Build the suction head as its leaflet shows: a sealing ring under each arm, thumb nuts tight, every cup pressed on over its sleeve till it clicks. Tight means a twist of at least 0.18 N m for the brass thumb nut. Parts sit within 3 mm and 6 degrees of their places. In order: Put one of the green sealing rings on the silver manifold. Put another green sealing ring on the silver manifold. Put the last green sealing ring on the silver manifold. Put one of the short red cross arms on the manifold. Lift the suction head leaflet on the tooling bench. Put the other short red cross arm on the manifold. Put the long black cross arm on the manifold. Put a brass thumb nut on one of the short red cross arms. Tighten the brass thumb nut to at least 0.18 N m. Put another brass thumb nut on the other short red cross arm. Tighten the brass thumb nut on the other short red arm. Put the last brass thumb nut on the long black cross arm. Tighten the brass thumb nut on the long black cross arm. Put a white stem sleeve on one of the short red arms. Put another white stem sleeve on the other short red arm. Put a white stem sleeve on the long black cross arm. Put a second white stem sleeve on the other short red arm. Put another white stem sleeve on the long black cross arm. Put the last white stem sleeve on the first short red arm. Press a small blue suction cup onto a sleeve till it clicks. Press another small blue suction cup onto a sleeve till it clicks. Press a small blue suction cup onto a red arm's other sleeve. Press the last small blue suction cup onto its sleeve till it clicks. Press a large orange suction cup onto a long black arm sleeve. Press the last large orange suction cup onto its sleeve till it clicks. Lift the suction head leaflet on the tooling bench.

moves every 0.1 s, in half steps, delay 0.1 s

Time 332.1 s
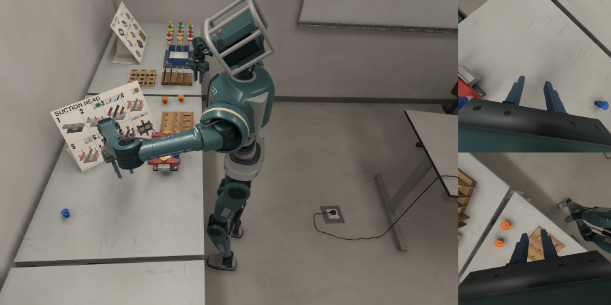C546 R474734613500600500583500444025e547671630 L408749451525587458414500449040e433674415

L422518456504578501500
L424518457504576501500
L422518459504576501500e510492476
L422518459504576501500e510492476
L424518460504576501500
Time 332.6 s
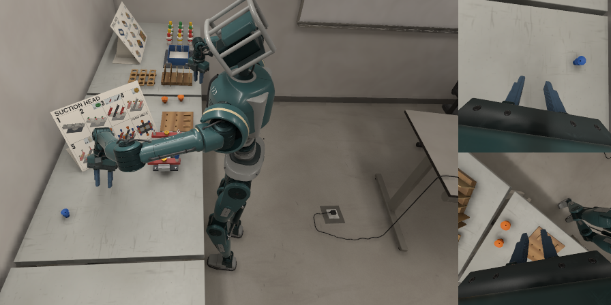C546 R474734613500600500583500444025e547671630 L387754439492589456401500517040e434673412

L425518462504576499500
L424520460503574497500
L415522455503568497500
L415524455503558497500
L425522459503538500500
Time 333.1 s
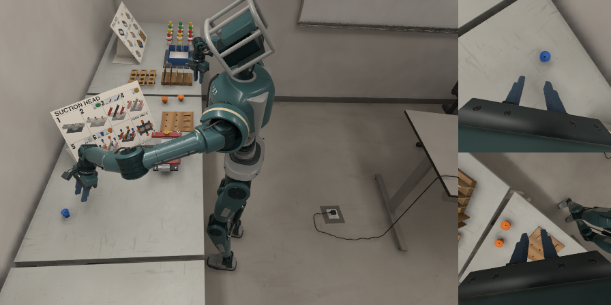C546 R474734613500600500583500444025e547671630 L365759428470591472432500574040e437675405

L445522470503520500500
L468518482
L483514491500502500500
hold
L499502499
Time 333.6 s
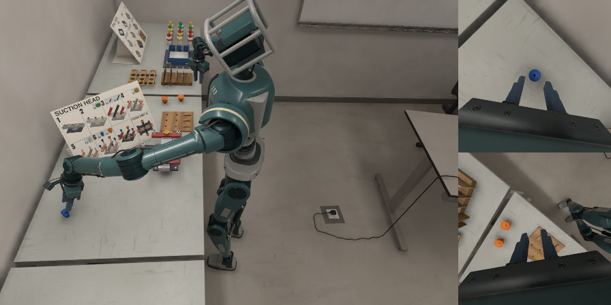C546 R474734613500600500583500444025e547671630 L355764422467592477444500583040e436680409

hold
hold
L497514497
L493528496
L489538494500502500500
